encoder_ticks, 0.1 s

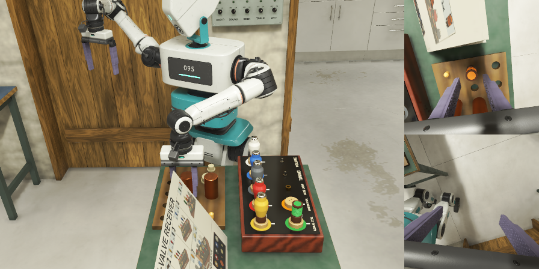R joints 24 127 10 118 -42 102 -151, 255 -359 1146, 0 0 -100, 0 -100 0, 128. L joints 109 29 -118 67 -67 80 -122, 578 230 926, -1 0 -100, 43 -90 0, 50. Torso joints 325. Base. Camera 1426 815 1724, -74 -45 -50, -49 87 -5
2316,3488,2165,3393,1571,3205,328,128,3283,2375,707,2812,1284,2959,661,50,325,0,0,2048

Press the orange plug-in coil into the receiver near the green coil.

2316,3488,2164,3393,1571,3205,328,128,3262,2378,704,2819,1270,2933,666,50,325,0,0,2048
